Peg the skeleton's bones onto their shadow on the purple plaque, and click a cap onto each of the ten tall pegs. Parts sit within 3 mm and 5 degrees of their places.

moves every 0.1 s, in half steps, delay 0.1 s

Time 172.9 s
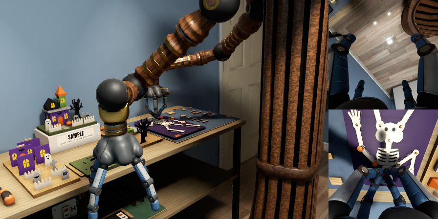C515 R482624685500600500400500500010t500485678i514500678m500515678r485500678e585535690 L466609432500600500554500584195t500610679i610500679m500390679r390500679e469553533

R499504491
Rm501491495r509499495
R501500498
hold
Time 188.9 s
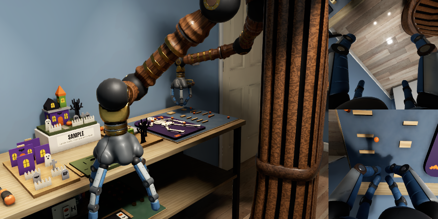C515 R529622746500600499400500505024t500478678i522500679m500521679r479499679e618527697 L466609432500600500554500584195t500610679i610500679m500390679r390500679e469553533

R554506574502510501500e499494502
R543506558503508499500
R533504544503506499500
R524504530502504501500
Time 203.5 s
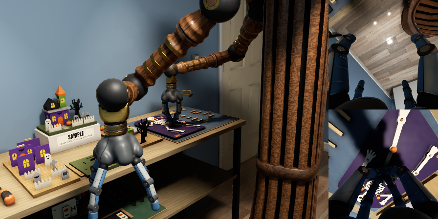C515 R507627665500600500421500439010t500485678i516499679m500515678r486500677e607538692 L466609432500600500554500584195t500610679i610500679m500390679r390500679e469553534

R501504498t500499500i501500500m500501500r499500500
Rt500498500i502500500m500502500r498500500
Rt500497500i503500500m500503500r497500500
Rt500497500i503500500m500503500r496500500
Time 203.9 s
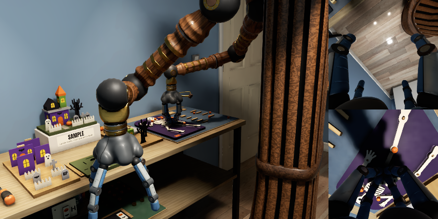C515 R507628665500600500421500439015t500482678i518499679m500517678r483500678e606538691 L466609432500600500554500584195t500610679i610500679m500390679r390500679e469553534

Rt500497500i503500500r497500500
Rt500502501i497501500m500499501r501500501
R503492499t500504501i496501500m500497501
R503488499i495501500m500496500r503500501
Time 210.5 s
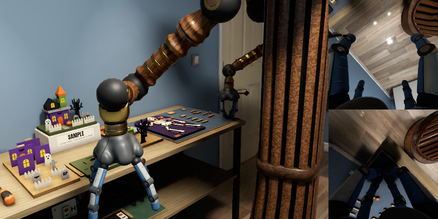C515 R596634693500600500421500439010t500486678i514500678m500515678r485500678e681505678 L466609432500600500554500584195t500610679i610500679m500390679r390500679e469553534

hold
R503490499
R501474498
R491460497
R474452491
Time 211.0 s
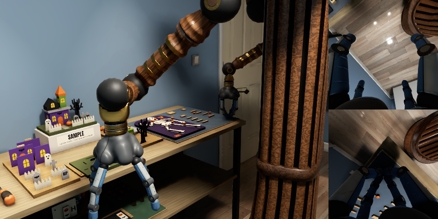C515 R595630693500600500421500439010t500486678i514500678m500515678r485500678e681502679 L466609432500600500554500584195t500610679i610500679m500390679r390500679e469553534

R441454481
R410462472
R391476468
R383488465
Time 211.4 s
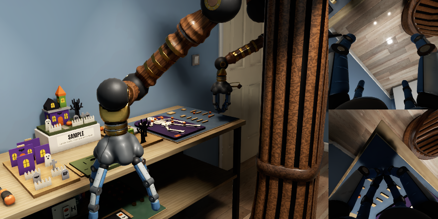C515 R577622689500600500421500439010t500486678i514500678m500515678r485500678e670504687 L466609432500600500554500584195t500610679i610500679m500390679r390500679e469553534

R381494464
R381496464i489500494r510499494
R382498462
R382500462
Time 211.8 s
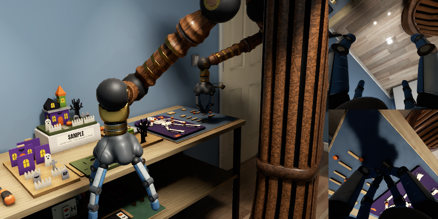C515 R548621680501600500421501439010t500486678i514500678m500515678r485500678e647514696 L466609432500600500554500584195t500610679i610500679m500390679r390500679e469553534

R381500464e382534522
R381500464e380528517
R383502465e380528509
R387504466e383526501
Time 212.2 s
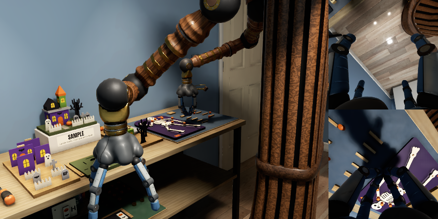C515 R525622674501600500421501439010t500486678i514500678m500515678r485500678e620520699 L466609432500600500554500584195t500610679i610500679m500390679r390500679e469553534

R397504468e394522494
R410504472e408518491
R429506479
R445506483
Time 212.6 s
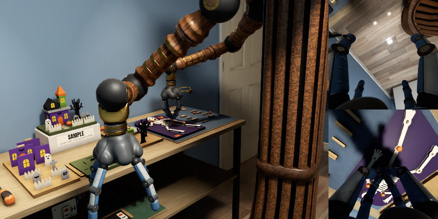C515 R504624668501600500421501439010t500486678i514500678m500515678r485500678e600525698 L466609432500600500554500584195t500610679i610500679m500390679r390500679e469553534

R460504488
R474504491
R487506495
R492504497
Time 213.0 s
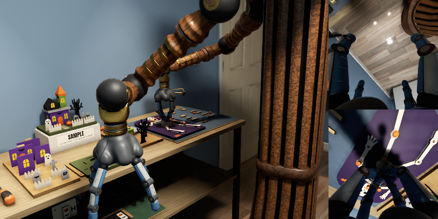C515 R497625667501600500421501439010t500486678i514500678m500515678r485500678e593526696 L466609432500600500554500584195t500610679i610500679m500390679r390500679e469553533

hold
hold
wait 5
R502500501
hold
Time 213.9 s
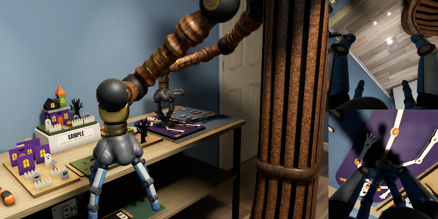C515 R497625667501600500421500439010t500486678i514500678m500515678r485500678e593526696 L466609432500600500554500584195t500610679i610500679m500390679r390500679e469553533

hold
R503498499
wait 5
R503506499
R501514498t500505497i492500495m500493496r507499496
R501514498t500502499i497500499m500498499r503500499
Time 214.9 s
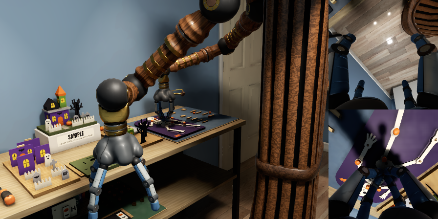C515 R497626667501600500421500439010t500486678i514500678m500515678r485500678e593527696 L466609432500600500554500584195t500610679i610500679m500390679r390500679e469553533

R503510499t500499500i501500500m500501500r499500500
Rt500499500i501500500m500501500r499500500
Rt500498500i502500500m500502500r498500500
Rt500498500i502500500m500502500r498500500
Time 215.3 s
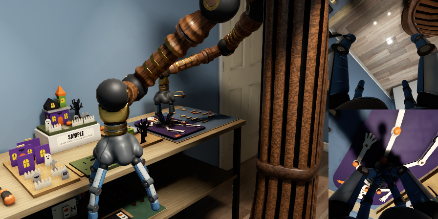C515 R497628667500600500421500439014t500484678i516500678m500517679r483500678e593528695 L466609432500600500554500584195t500610679i610500679m500390679r390500679e469553533

Rt500497500i503500500m500503500r497500500
hold
Rt500497500i503500500m500502500
Rm500502500r499500500
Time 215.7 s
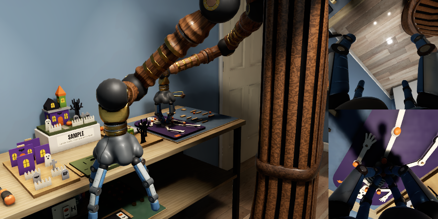C515 R497628667501600500421500439021t500480678i520500678m500520679r480500678e593528695 L466609432500600500554500584195t500610679i610500679m500390679r390500679e469553533

Rt500502500i498500500m500498500r502500500
R501494498t500504501i496500501m500496501r504500501
R500488500t500504500m500495500
R500488500t500505500i495500500m500494500r505500500
Rt500505500i494500500m500494500r506500500
